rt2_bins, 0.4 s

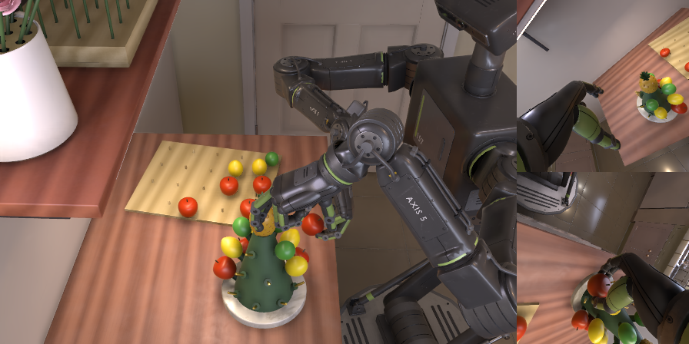R 371 61 108, 73 4 -68, -53 66 -54, 41, tips 15 16 124, 24 73 126, 6 71 125, -10 43 56, -22 42 51. L 471 281 362, 0 0 -100, -96 26 0, 96, tips 15 11 123, 24 -105 124, 6 -105 125, -10 -40 66, -21 -39 60. Base. Camera 623 878 1015, -11 -74 -66, -99 17 -2

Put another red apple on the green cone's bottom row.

0 131 196 124 128 106 116 186 128 128 128 128 128 128 128 128 128 128 128 128 128 128 128 128 128 128 128 128 128 0 128 128 128 128 128 128 128 128 128 128 128 128 128 128 128 128 128 128
